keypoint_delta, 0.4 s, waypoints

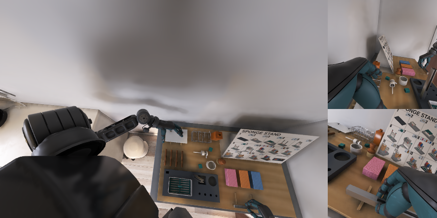R 503 820 -284, -23 97 1, 8 1 100, 9, tips 15 33 124, 24 58 125, 6 58 125, -10 42 57. L 50 674 95, 31 73 -61, -94 15 -31, 96, tips 15 12 123, 21 -106 124, 4 -106 125, -13 -107 122. Base. Camera 886, 0 92 39, 100 0 0

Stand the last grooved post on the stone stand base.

R419467557598503508589503490t501513496i498493497m499493497r500501499 L500500500 B500500500
